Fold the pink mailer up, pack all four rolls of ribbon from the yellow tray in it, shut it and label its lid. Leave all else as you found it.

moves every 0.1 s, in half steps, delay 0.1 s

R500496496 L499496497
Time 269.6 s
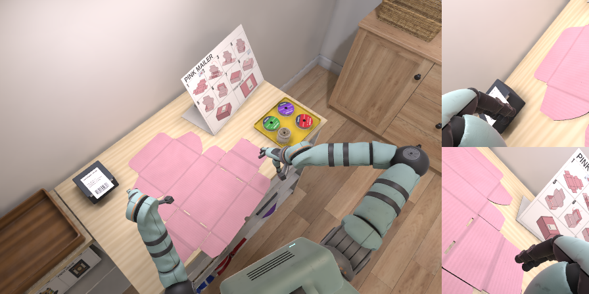C557 R540746390500600500436500577080t513490603i518589604m503590605e622678351 L430733345500600500564500423081t513510603i518411604m503410605e465741279

Le488500496
Le475502492
R501496498 L500498496e472502490
Le480502494
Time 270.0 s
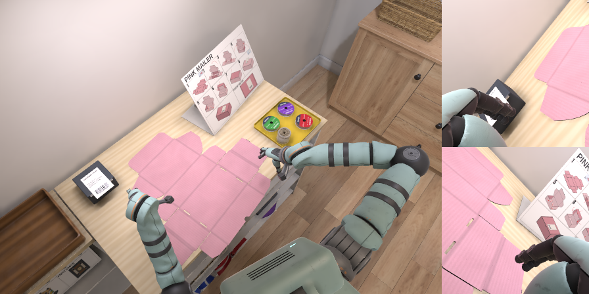C557 R540746390500600500436500577080t513490603i518589604m503590605e622678351 L430733345500600500564500423081t513510603i518411604m503410605e461741278

hold
hold
hold
hold
B499497501
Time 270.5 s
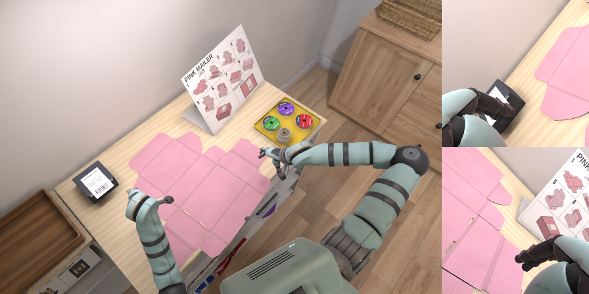C557 R540746390500600500436500577080t513490603i518589604m503590605e622678351 L430733345500600500564500423081t513510603i518411604m503410605e460741278

B497488503
B493476506
B490465509
B487455512
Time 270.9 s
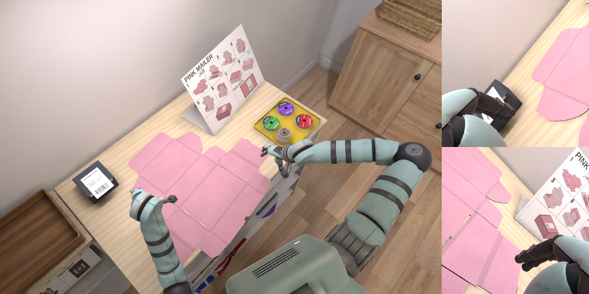C557 R545746393501600500435500576080t513490603i518589604m503590605e629677357 L437734347500600500565500424081t513510603i518411604m503410605e469741280

B485447514
B484442515
B484441516
B484443516
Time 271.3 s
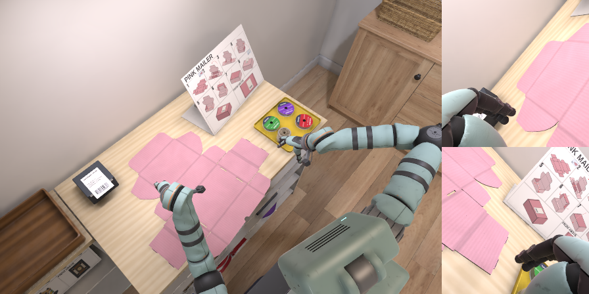C557 R564746405500600500431500573080t513490603i518589604m503590605e648678372 L457733354500600500568500427081t513510603i518411604m503410605e491741288

B485446514
B487453512
B489462510
B492473507
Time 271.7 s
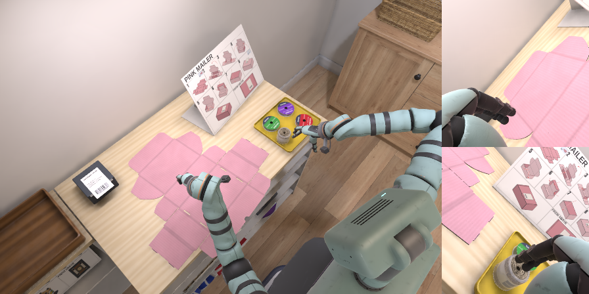C557 R578746416500600500429500570080t513490603i518589604m503590605e663678386 L474733360499600499571500430081t513510603i518411604m503410605e509741295

B496486504
hold
hold
hold
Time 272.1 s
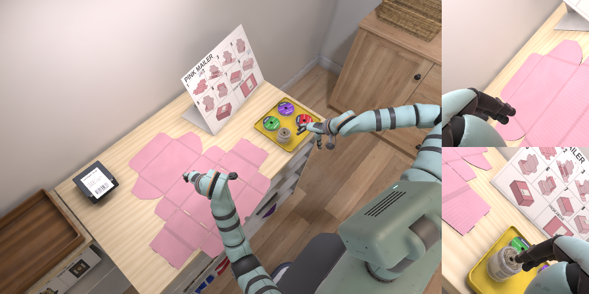C557 R579746417500600500428500569080t513490603i518589604m503590605e665678388 L475734360500600500572500430081t513510603i518411604m503410605e512741296

hold
hold
R506498499
hold
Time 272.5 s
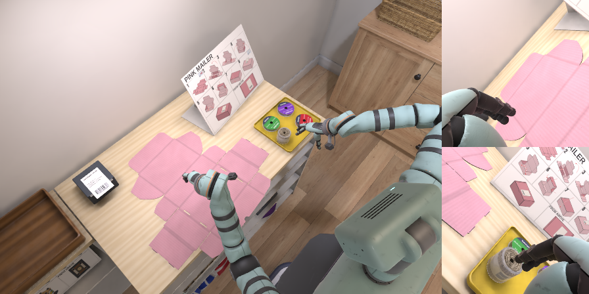C557 R580746417500600500428500569080t513490603i518589604m503590605e665678388 L476733361500600500572500430081t513510603i518411604m503410605e513741297

hold
hold
hold
R502494497 L501492498e483496493
